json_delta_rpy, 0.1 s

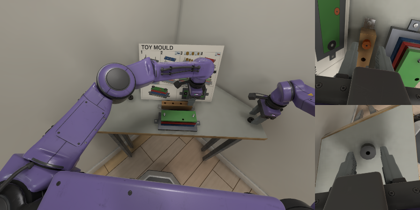R 476 -458 858, 0 0 -100, -99 14 0, 47. L 526 -123 893, -1 0 -100, -100 -6 1, 34. Base. Camera 121 7 1422, 56 6 -83, 11 -99 0

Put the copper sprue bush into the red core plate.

{}
